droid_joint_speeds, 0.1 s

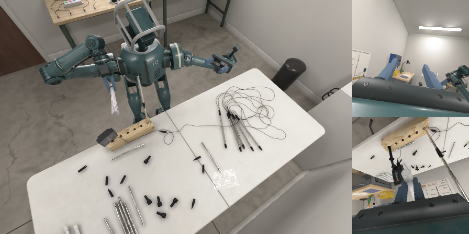R joints 135 54 -69 122 -75 106 -111, 342 -196 1125, 66 5 -75, -6 100 2, 16. L joints 51 68 -4 111 139 -30 149, 428 270 1248, 49 -75 44, -83 -55 -1, 66. Torso joints 212. Base. Camera 907 -63 1770, -46 17 -87, 27 96 4

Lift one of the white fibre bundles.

[-0.01, -0.01, -0.01, -0.01, -0.01, 0.00, 0.00, 1.00, 0.15, -0.02, -0.18, -0.06, -0.22, 0.13, -0.12, 0.40, 0.000, 0.001, -0.004, 0.00]
